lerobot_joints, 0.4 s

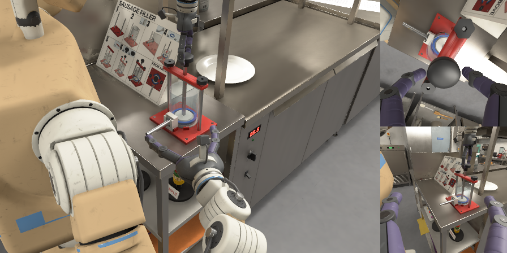R joints -4 48 -6 140 -45 14 146, 260 -91 278, 18 98 -7, 98 -18 -3, 126, tips 0 -74 146, 0 74 147. L joints 124 20 -126 80 -73 35 12, 456 261 263, 0 0 -100, 67 74 0, 56, tips 0 37 146, 0 -36 146. Torso joints 630. Base. Camera -31 -616 778, 40 68 -62, 88 -48 4
{"right_j1.pos": -4.2, "right_j2.pos": 47.6, "right_j3.pos": -5.6, "right_j4.pos": 140.0, "right_j5.pos": -44.7, "right_j6.pos": 14.3, "right_j7.pos": 146.1, "right_grip.pos": 100, "right_thumb_x.pos": 0.0, "right_thumb_y.pos": -74.4, "right_thumb_z.pos": 146.1, "right_index_x.pos": 0.0, "right_index_y.pos": 73.7, "right_index_z.pos": 146.7, "left_j1.pos": 124.4, "left_j2.pos": 20.3, "left_j3.pos": -126.1, "left_j4.pos": 80.0, "left_j5.pos": -73.5, "left_j6.pos": 34.9, "left_j7.pos": 12.4, "left_grip.pos": 45, "left_thumb_x.pos": 0.0, "left_thumb_y.pos": 36.9, "left_thumb_z.pos": 145.9, "left_index_x.pos": 0.0, "left_index_y.pos": -36.0, "left_index_z.pos": 146.5, "t1.pos": 629.8, "forward.pos": 0.0, "left.pos": 0.0, "turn_left.pos": 0.0}

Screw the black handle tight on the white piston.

{"right_j1.pos": -4.1, "right_j2.pos": 47.7, "right_j3.pos": -5.4, "right_j4.pos": 140.2, "right_j5.pos": -44.6, "right_j6.pos": 14.2, "right_j7.pos": 146.5, "right_grip.pos": 100, "right_thumb_x.pos": 0.0, "right_thumb_y.pos": -74.4, "right_thumb_z.pos": 146.1, "right_index_x.pos": 0.0, "right_index_y.pos": 73.6, "right_index_z.pos": 146.8, "left_j1.pos": 123.9, "left_j2.pos": 20.5, "left_j3.pos": -124.6, "left_j4.pos": 79.7, "left_j5.pos": -75.0, "left_j6.pos": 34.0, "left_j7.pos": 65.6, "left_grip.pos": 45, "left_thumb_x.pos": 0.0, "left_thumb_y.pos": 37.0, "left_thumb_z.pos": 145.9, "left_index_x.pos": 0.0, "left_index_y.pos": -35.6, "left_index_z.pos": 146.5, "t1.pos": 628.1, "forward.pos": 0.0, "left.pos": 0.0, "turn_left.pos": 0.0}
